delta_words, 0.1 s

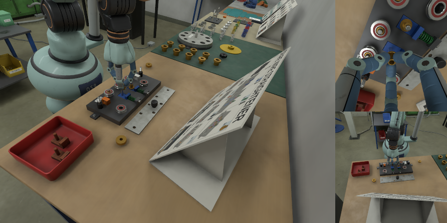R -116 350 495, 0 100 0, 89 0 -45, 8, tips 0 -11 147, 11 6 146, -11 7 147. Base. Camera 423, 8 68 73, 99 -12 0

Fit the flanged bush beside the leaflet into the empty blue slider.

R left 1 down 1 close 8t500505498i494498497m507495496 B500500500
